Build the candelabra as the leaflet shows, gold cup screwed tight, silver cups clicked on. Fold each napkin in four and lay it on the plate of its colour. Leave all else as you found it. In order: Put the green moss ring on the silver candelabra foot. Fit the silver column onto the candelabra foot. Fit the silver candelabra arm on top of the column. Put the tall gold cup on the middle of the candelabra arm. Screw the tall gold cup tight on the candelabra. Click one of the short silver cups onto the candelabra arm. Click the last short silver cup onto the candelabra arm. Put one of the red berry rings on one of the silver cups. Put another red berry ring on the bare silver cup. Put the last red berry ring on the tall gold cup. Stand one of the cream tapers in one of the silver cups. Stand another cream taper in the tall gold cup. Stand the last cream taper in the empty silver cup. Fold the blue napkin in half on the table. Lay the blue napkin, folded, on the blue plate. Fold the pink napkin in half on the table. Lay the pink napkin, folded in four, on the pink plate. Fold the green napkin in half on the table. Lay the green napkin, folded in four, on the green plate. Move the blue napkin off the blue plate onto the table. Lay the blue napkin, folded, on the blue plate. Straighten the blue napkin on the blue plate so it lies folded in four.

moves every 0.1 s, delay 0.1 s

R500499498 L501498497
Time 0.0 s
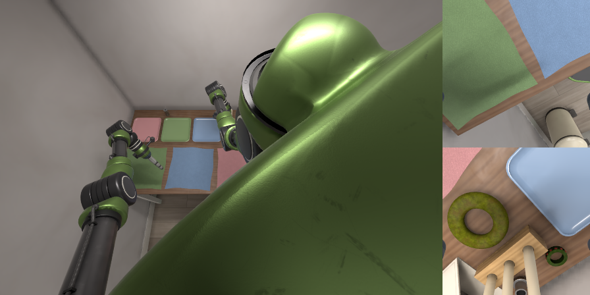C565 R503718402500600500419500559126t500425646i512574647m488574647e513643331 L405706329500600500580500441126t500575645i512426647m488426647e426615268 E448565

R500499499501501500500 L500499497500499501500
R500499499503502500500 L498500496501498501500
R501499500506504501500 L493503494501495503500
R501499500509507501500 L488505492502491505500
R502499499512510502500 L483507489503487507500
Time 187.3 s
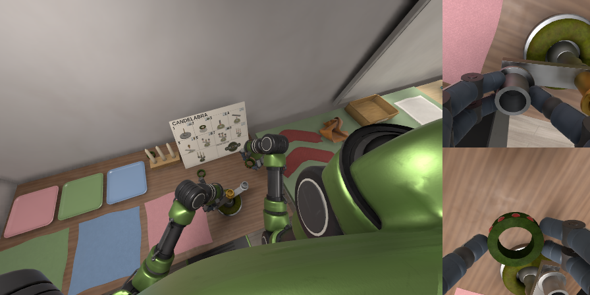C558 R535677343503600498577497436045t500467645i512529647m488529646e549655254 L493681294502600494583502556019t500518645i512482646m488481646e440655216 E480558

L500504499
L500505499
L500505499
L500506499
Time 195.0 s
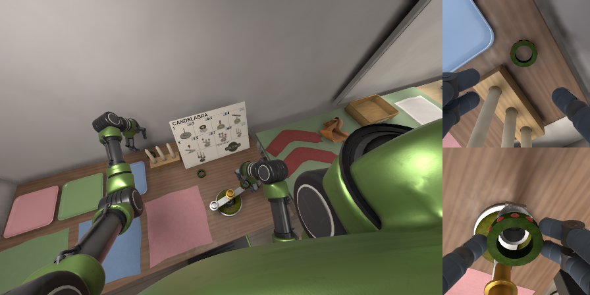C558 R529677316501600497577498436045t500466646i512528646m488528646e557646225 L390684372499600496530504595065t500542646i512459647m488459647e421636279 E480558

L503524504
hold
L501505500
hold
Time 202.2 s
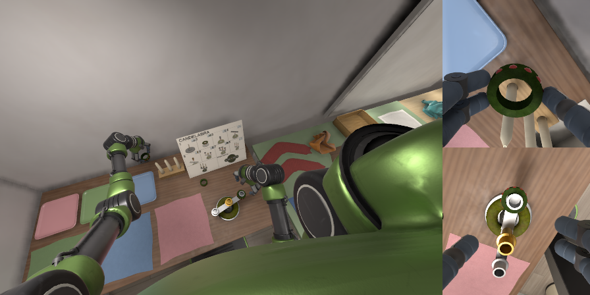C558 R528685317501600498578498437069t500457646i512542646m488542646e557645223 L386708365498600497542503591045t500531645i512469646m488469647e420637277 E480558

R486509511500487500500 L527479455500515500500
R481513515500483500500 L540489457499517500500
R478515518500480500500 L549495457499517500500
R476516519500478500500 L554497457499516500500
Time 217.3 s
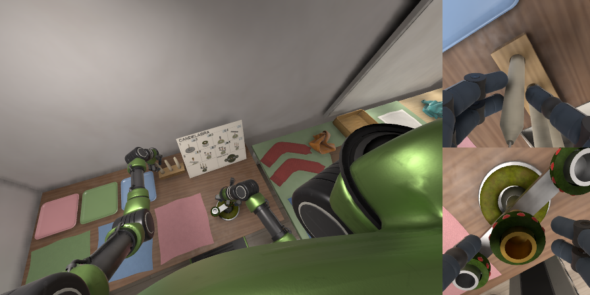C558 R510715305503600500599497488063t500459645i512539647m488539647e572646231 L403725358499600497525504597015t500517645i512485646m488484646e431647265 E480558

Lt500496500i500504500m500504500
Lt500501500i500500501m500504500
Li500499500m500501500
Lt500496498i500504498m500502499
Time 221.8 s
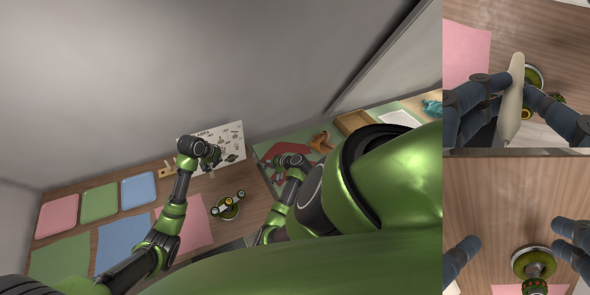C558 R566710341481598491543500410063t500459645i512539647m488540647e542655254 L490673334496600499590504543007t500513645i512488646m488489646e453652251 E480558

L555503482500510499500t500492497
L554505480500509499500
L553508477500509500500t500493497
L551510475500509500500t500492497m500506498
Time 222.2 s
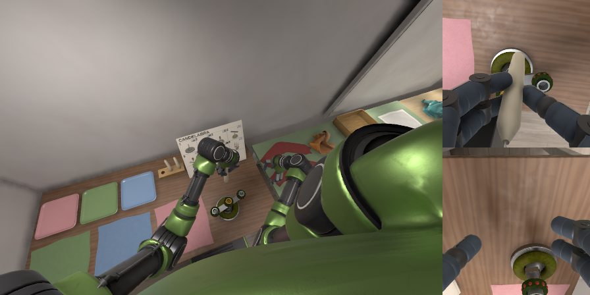C558 R566710341481598491543500410063t500459645i512539647m488540647e542655254 L509675329496600499595504532007t500513645i512488646m488489646e458652252 E480558

L547511475500510499500m500505498
L541511476500510499500t500491497i500509497m500506498
L532513478500508499500t500490496i500510496m500507497
L522514480t500491497i500509497m500506498
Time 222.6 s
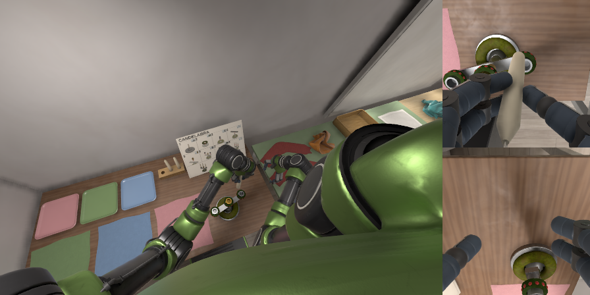C558 R566710341481598491543500410063t500459645i512539647m488540647e541655255 L524679322496600500598504521007t500512645i512488646m488489646e462651251 E480558

L512513484t500493497i500508497m500505498
L506510488
hold
hold
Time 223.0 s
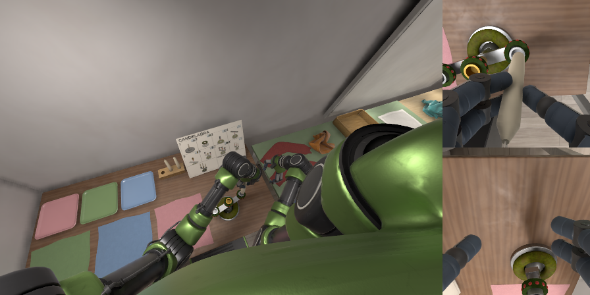C558 R566710341481598491543500410063t500459645i512539647m488540647e542655255 L529683317496600499598504518007t500513645i512488646m488489646e463652249 E480558

hold
hold
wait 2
R499499498
R498499498 L498499498
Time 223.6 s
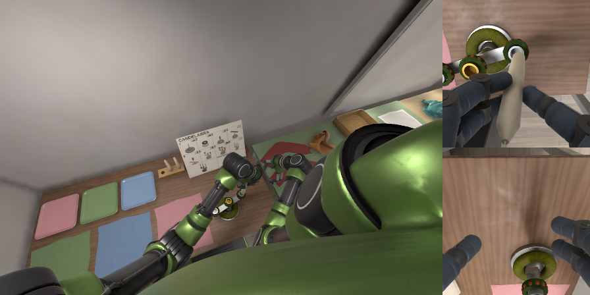C558 R566710341481598491543500410063t500459645i512539647m488540647e542655255 L529683317497600499598504518007t500513645i512488646m488489646e463652249 E480558

hold
L498500498
hold
hold
L499499498
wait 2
L499500498
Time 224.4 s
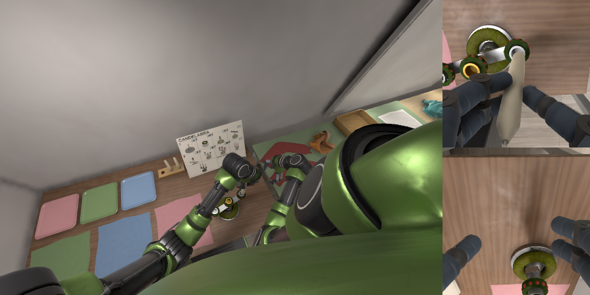C558 R565710341481598491543500410063t500459645i512539647m488540647e542655254 L529683317497600499598503518007t500513645i512488646m488489646e462652248 E480558

L499501498
L500503498500500501500
L500505498
L500506498501500502500
L499506499
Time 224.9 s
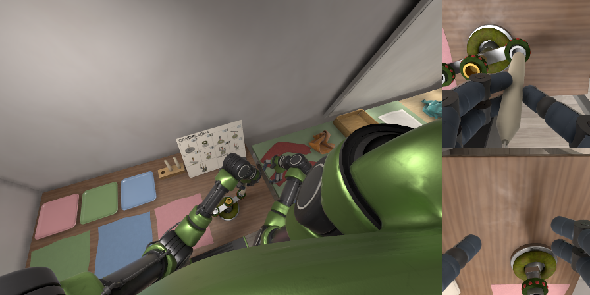C558 R566710341481598491543500410063t500459645i512539647m488540647e542655254 L529684317496600499598504518007t500513645i512488646m488489646e462652248 E480558

L499506499
L499505499501500501500
L499503498
hold
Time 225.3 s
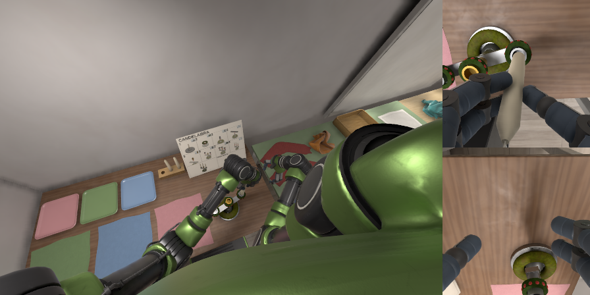C558 R565710341481598491543500410063t500459645i512539647m488540647e542655254 L529686317494600500598506518007t500513645i512488646m488489646e462652248 E480558

L499500498
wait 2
L499500499
L499501499
L499502498
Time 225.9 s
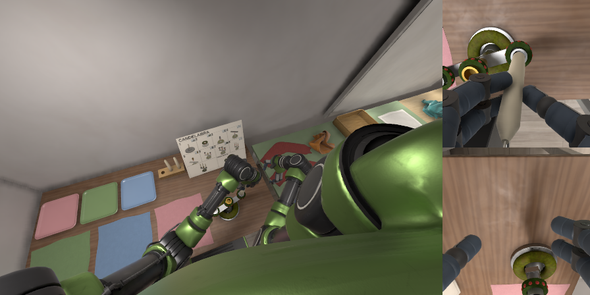C558 R565710341481598491543500410063t500459645i512539647m488540647e542655254 L528687317494600500598506518007t500513645i512488646m488489646e462652248 E480558

L499503498
L500504498
L500505499
L500505499
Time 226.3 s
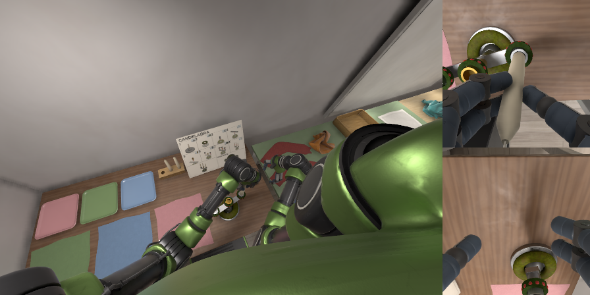C558 R565710341481598491543500410063t500459645i512539647m488540647e542655254 L528688317494600500598506518007t500513645i512488646m488489646e462652247 E480558

L499505499
L499506498
L499506498
L499506498
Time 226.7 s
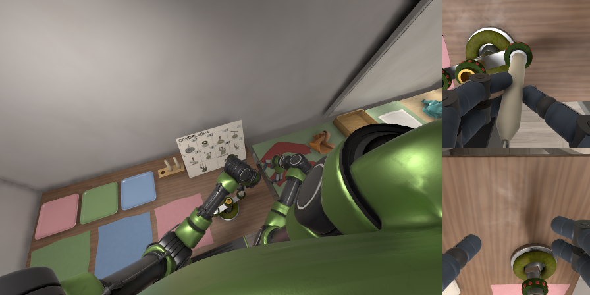C558 R565710341481598491543500410063t500459645i512539647m488540647e542655254 L528691317494600500598506518007t500513645i512488646m488489646e462652247 E480558

L499505499
L499505499
L499505499
L500505498
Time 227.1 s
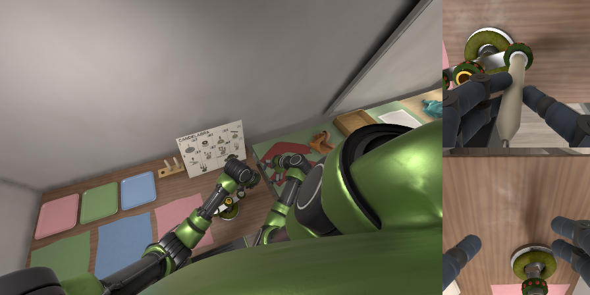C558 R565710341481598491543500410063t500459645i512539647m488540647e542655254 L528693317494600500598506518007t500513645i512488646m488489646e462652247 E480558

L500505498
hold
L499502498
Li500509496
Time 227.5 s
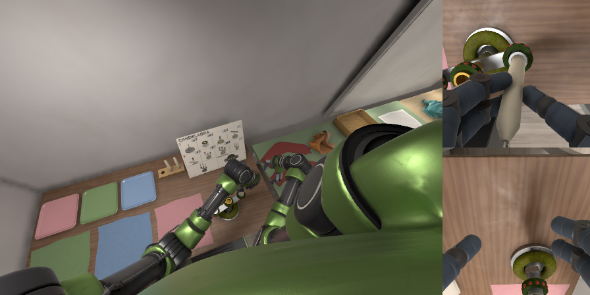C558 R566710341481598491543500410063t500459645i512539647m488540647e542655254 L529694317494600501598506518007t500512644i512488646m488489646e462652247 E480558

Lt500492497i500510496m500506498
L499501499t500490497i500511496m500507498
Lt500490496
hold
Lt500490496i500511495
Lt500495498i500506498m500504499
Lt500500501i500501500m500501500
Lt500502500i500498500m500498500
Lt500503500i500497500m500497500
Lt500504500i500496500m500496500
Lt500508500i500491500m500491500
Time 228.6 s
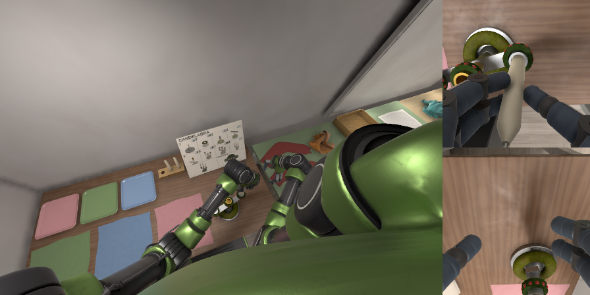C558 R566710341481598491543500410063t500459645i512539647m488540647e542655254 L529694317494600500598506518012t500515645i512486646m488487646e462652247 E480558

Lt500513500i500486500m500485500
Lt500511500i500489500m500488500
hold
hold
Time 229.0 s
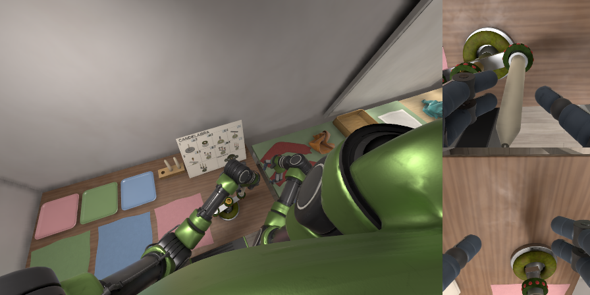C558 R565710341481598491543500410063t500459645i512539647m488540647e542655254 L528695317494600500598506518036t500527645i512474647m488474646e461652247 E480558

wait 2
Lm500499500
hold
L499497498
L499493498
L499485498
L499475499
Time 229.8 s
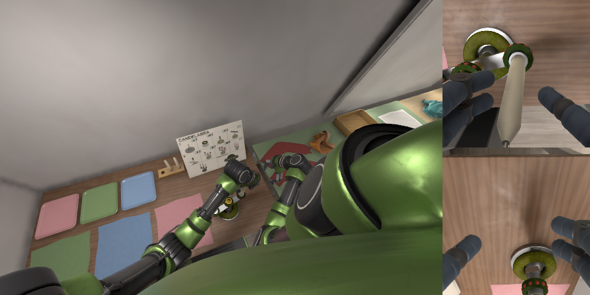C558 R565710341481598491543500410063t500459645i512539647m488540647e542655254 L528694317494600500598506518039t500529645i512473647m488472646e461652247 E480558

L500463499
L500451499
L493448501500498500500
L482452504500496500500
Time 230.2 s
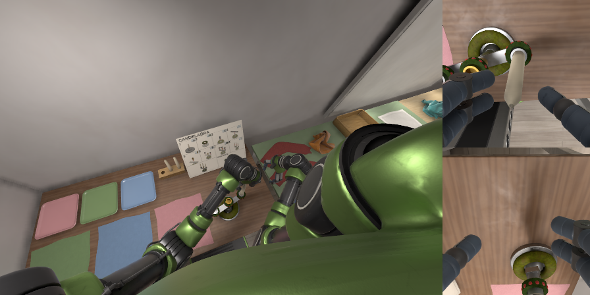C558 R566710341481598491543500410063t500459645i512539647m488540647e542655254 L529683317494600501598506518039t500529645i512473647m488472646e463652248 E480558

L467465509500492500500
L453481514500490500500
L443494517499487500500
L439501519499486499500
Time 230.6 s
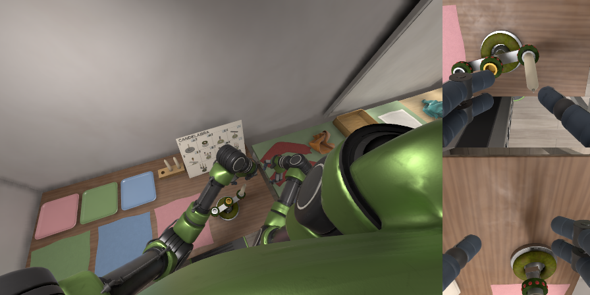C558 R565710341481598491543500410063t500459645i512539647m488540647e541655254 L520671319494600500597505525039t500529645i512473647m488472646e462652250 E480558

L438503520500485499500
L438504520500486500500
L438504520500486500500
L438504520500486500500
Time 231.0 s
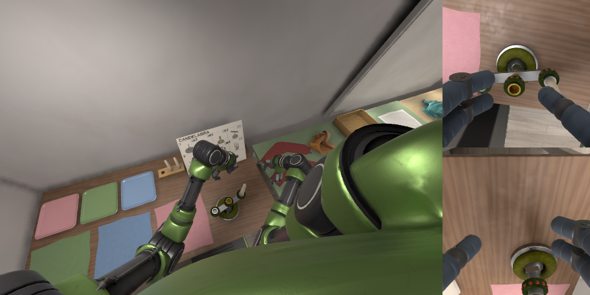C558 R566710341481598491543500410063t500459645i512539647m488540647e542655254 L500672326496600499591504540039t500529645i512473647m488472646e455653248 E480558

L438505520501485500500
L438507521501485500500
L438510521500484500500
L439512523500483500500
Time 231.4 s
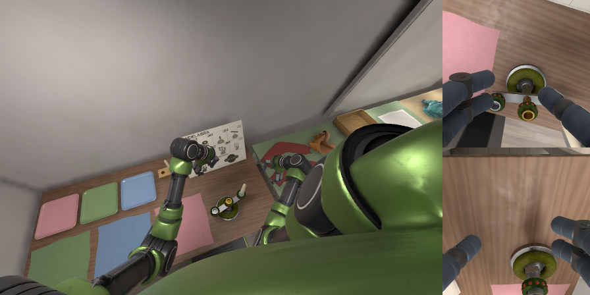C558 R566710341481598491543500410063t500459645i512539647m488540647e542655254 L480673333497600498583504555039t500529645i512473647m488472646e450654247 E480558

L441514524500482500500
L442516524501482501500
L443518525501481501500
L443520526501481501500
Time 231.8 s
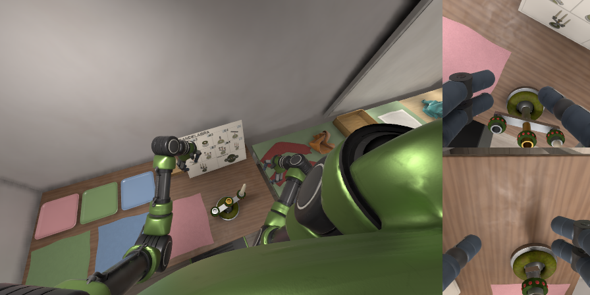C558 R566710341481598491543500410063t500459645i512539647m488540647e542655254 L463677339498600497573503568039t500529645i512473647m488472646e447653249 E480558

L444521526500480501500
L444522527500480501500
L445523527501480500500
L445523527501480500500
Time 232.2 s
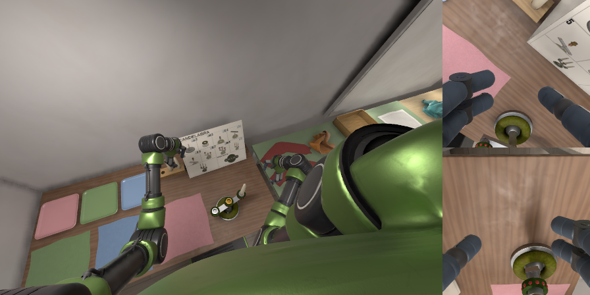C558 R566710341481598491543500410063t500459645i512539647m488540647e542655254 L442685349498600496554504584039t500529645i512473647m488472646e443652253 E480558

L448523525501480501500
L453523523501480501500
L461529519501484501500
L470540515501490501500
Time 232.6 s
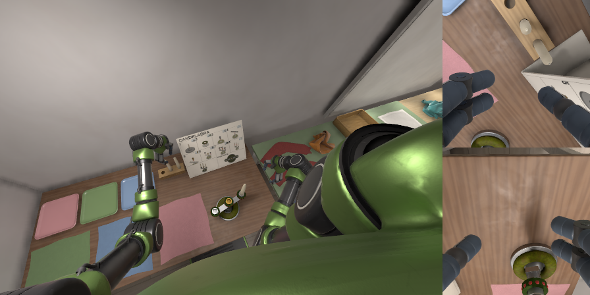C558 R566710341481598491543500410063t500459645i512539647m488540647e542655254 L425693357499600496533504594039t500529645i512473647m488472646e438650259 E480558

L480551511
L489558507
R500499499 L495556503
L499551501
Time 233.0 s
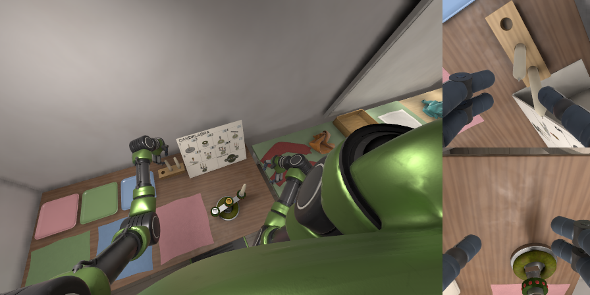C558 R566710340481598491543500410063t500459645i512539647m488540647e542655254 L417705361499600496525504597039t500529645i512472647m488472646e436648263 E480558

L500540500
L501528500
L500517499
hold
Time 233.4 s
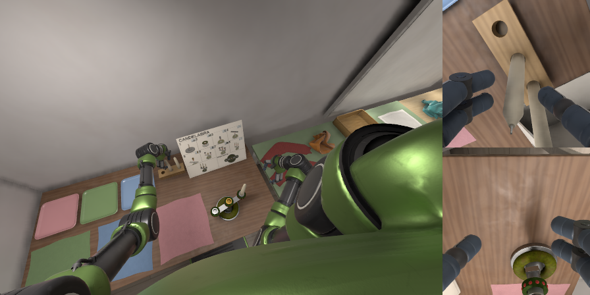C558 R566710340481598491543500410063t500459645i512539647m488540647e542655254 L416721362499600496525504597039t500529645i512472647m488472646e435647266 E480558

hold
hold
hold
hold
hold
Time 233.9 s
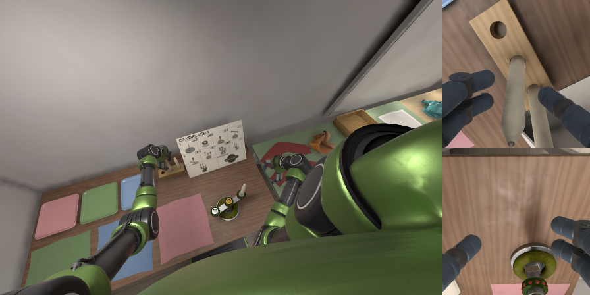C558 R566710340481598491543500410063t500459645i512539647m488540647e542655254 L416725362499600497525503597039t500529645i512472647m488472646e435646266 E480558

L501499500
hold
L501499500
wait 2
Lt500496500i500504500m500503500
Li500505500m500504500
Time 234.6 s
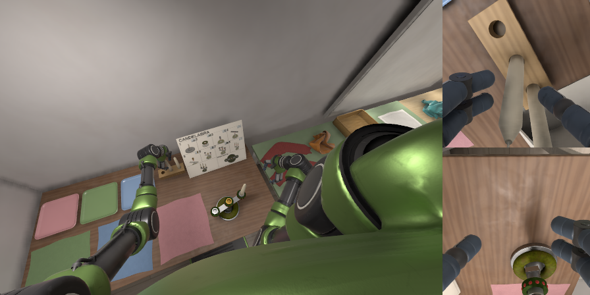C558 R566710341481598491543500410063t500459645i512539647m488540647e542655254 L416725362499600497525503597039t500529645i512473647m488472646e435646266 E480558

Lt500496500i500505500m500504500
Lt500496500i500505500m500504500
Lt500496500i500505500m500504500
Lt500496500i500505500m500504500
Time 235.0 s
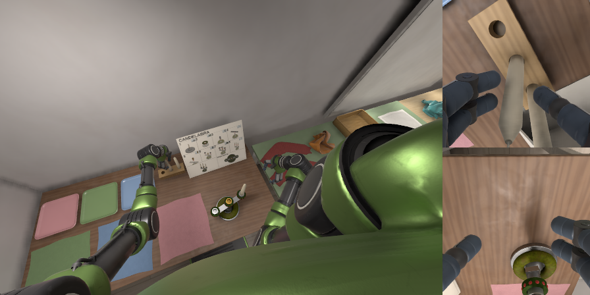C558 R566710340481598491543500410063t500459645i512539647m488540647e542655254 L416725363499600497525503597029t500524645i512478647m488477646e435646266 E480558

Lt500496500i500505500m500504500
Lt500496500i500505500m500504500
Lt500496500i500505500m500504500
Lt500496500i500505500m500504500
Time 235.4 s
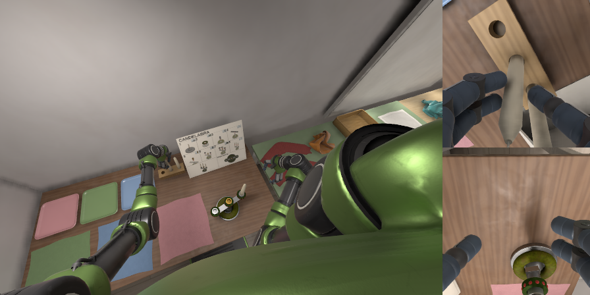C558 R566710340481598491543500410063t500459645i512539647m488540647e542655254 L416725363499600497525503597019t500519645i512484647m488481646e435646266 E480558

Lt500496500i500505500m500504500
Lt500496500i500505500m500504500
Lt500496500i500505500m500504500
Lt500501500i500500499m500504500
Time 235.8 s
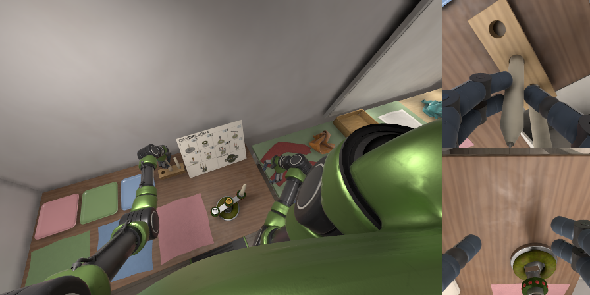C558 R566710340481598491543500410063t500459645i512539647m488540647e542655254 L416724363499600497525503597011t500515645i512488647m488486646e435646266 E480558

Li500500499m500504500
Lt500499500i500502499m500499500
Lt500493498i500506499m500502499
Lt500489496i500509497m500504498
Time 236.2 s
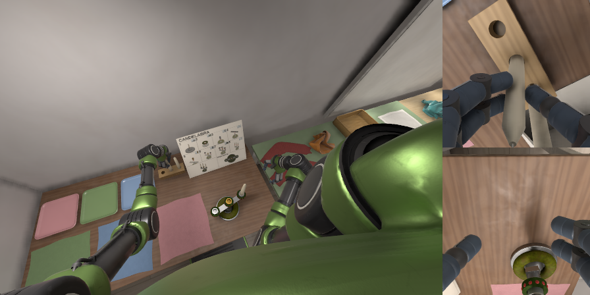C558 R566710341481598491543500410063t500459645i512539647m488540647e542655254 L416724363499600497525503597011t500516646i512489647m488487646e435646266 E480558

Lm500506498
hold
Li500508497m500506498
hold
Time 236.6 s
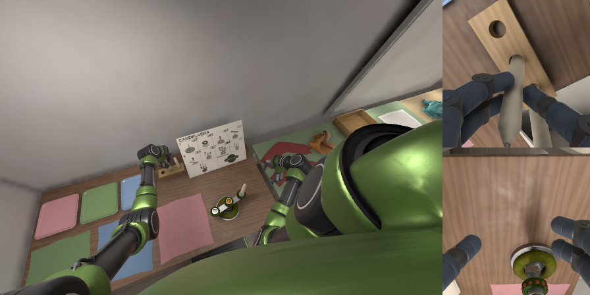C558 R566710340481598491543500410063t500459645i512539647m488540647e542655254 L416725362499600497525503597007t500513645i512490647m488488646e435646266 E480558

Lt500491497i500509497m500507498
hold
Lm500507497
L500498499t500490496i500509496
L500495499
L500488499
L500480499i500509496m500507497
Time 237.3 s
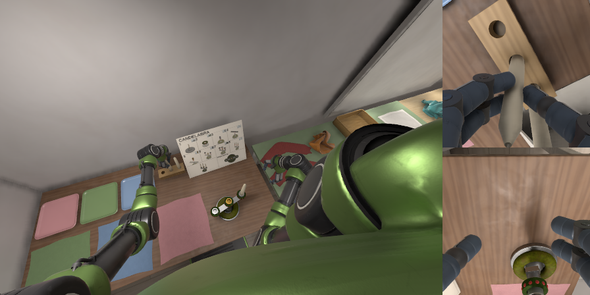C558 R566710340481598491543500410063t500459645i512539647m488540647e542655254 L416724363499600497525503597007t500513645i512490647m488488646e435646266 E480558

L501471498
L501462498t500489496m500508497
L503454495i500510496
L506449491500502500500t500489495
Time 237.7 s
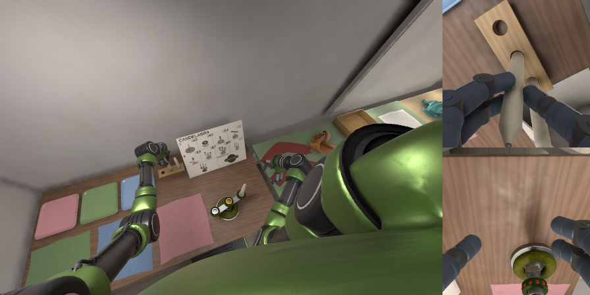C558 R566710340481598491543500410063t500459645i512539647m488540647e542655254 L416718362499600497525503597007t500513645i512491646m488488646e436647264 E480558

L510448484499505500500
L515449478499508500500
L518450474499510500500
L521452471499510499500
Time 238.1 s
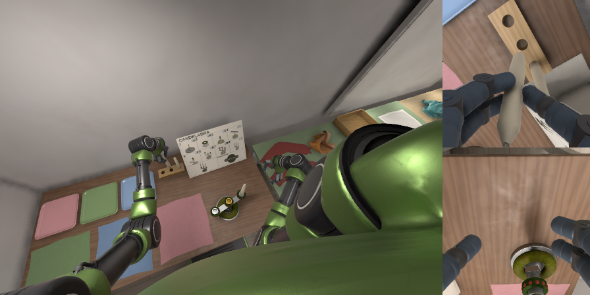C558 R566710340481598491543500410063t500459645i512539647m488540647e542655254 L419700359498600497529503596006t500513645i512491646m488488646e437649260 E480558

L524454470499510499500
L529458470499509499500
L533463470500510500500
L537469472500512500500
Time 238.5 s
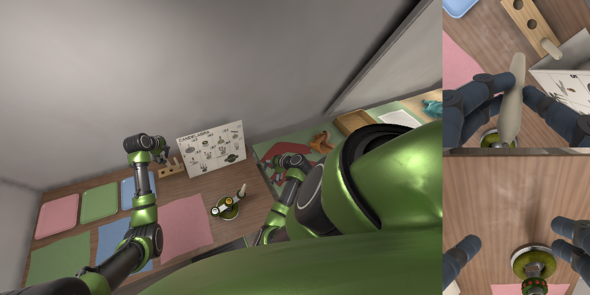C558 R566710341481598491543500410063t500459645i512539647m488540647e542655254 L427685350498600497540503592006t500513645i512491646m488488646e440652254 E480558

L540476474499516500500
L542482477499519500500
L544487478499521500500
L548490479500521499500
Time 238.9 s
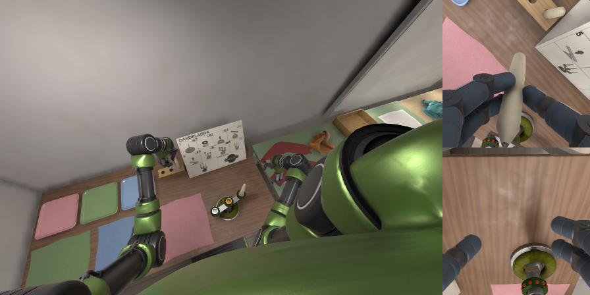C558 R566710341481598491543500410063t500459645i512539647m488540647e542655254 L439676342497600498554504584006t500513645i512491646m488488646e443653249 E480558

L552491478500520499500
L554493477499519499500
L554493477499519499500
L554492477500519499500
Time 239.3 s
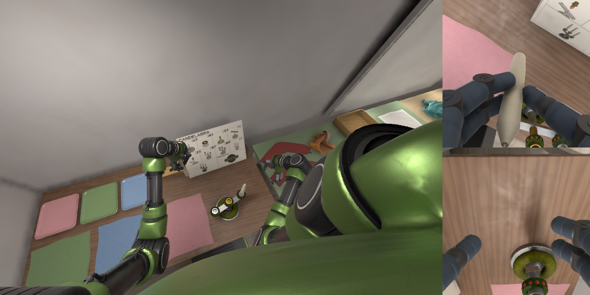C558 R566710341481598491543500410063t500459645i512539647m488540647e542655254 L456673335497600498572504570006t500513645i512491646m488488646e446654246 E480558

L552493477500519499500
L550493478500520500500
L547495479500520500500
L544496479500520500500
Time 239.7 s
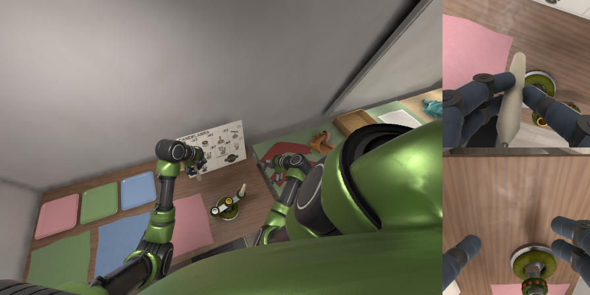C558 R566710341481598491543500410063t500459645i512539647m488540647e542655254 L473671329496600499585504552006t500513645i512491646m488488646e449654244 E480558

L544498477500518499500
L546500474499515499500
L547503469499512499500
L547506466500511499500t500490496i500511495m500509496
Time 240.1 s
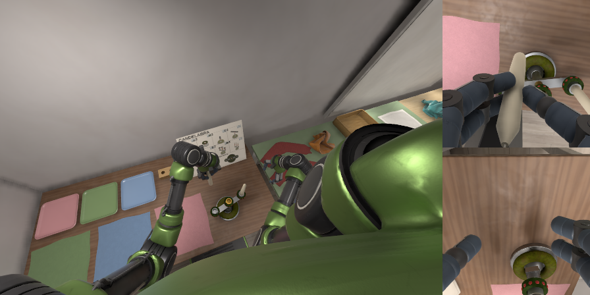C558 R566710341481598491543500410063t500459645i512539647m488540647e542655254 L488670322496600499594504534006t500513645i512491646m488488646e451654244 E480558

L544508465500511499500
L540509467500512499500
L533511471500511500500
L526513476
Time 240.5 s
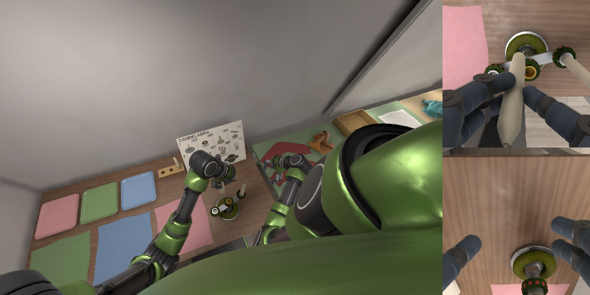C558 R566710341481598491543500410063t500459645i512539647m488540647e542655254 L503673312496600500598504521006t500513645i512491646m488488646e452655240 E480558

L518513482
L511511487
L506508491
hold
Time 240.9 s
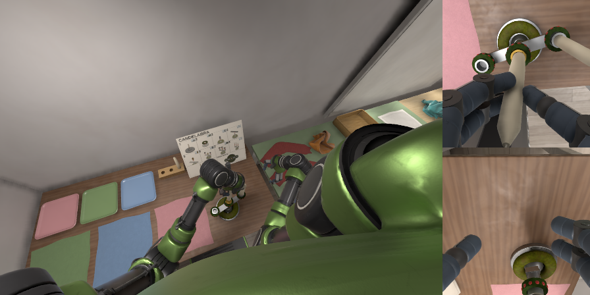C558 R565710341481598491543500410063t500459645i512539647m488540647e542655254 L511677306496600500599504515006t500513645i512491646m488488646e452655237 E480558

L500501497500500499500
hold
hold
hold
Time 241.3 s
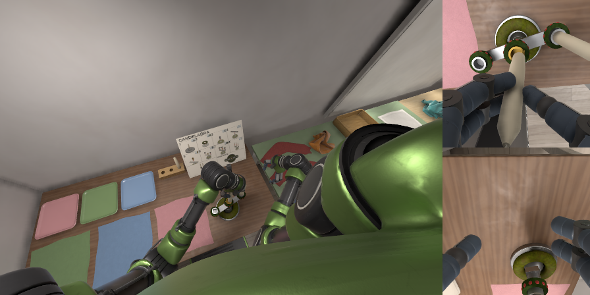C558 R566710341481598491543500410063t500459645i512539647m488540647e542655254 L511678305496600500599504515006t500513645i512491646m488488646e452655236 E480558

hold
hold
hold
L499500498
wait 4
L499500499
L499502499500500501500
L499504499
